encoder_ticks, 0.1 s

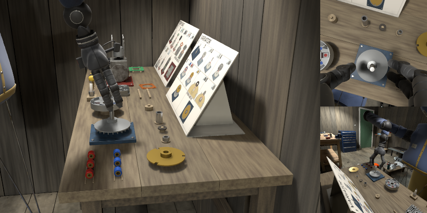R joints 115 34 -106 137 -70 -4 -103, 584 -69 122, 27 12 -95, 43 -90 1, 72, tips 0 -53 176, 15 42 178, -15 42 178. Torso joints 572. Base. Camera 827 -1050 456, -9 94 -34, 100 9 0
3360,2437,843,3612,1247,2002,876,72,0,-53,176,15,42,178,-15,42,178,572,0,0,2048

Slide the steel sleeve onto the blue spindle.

3377,2430,854,3595,1244,2027,874,51,0,-41,176,15,30,178,-15,30,178,572,0,0,2048
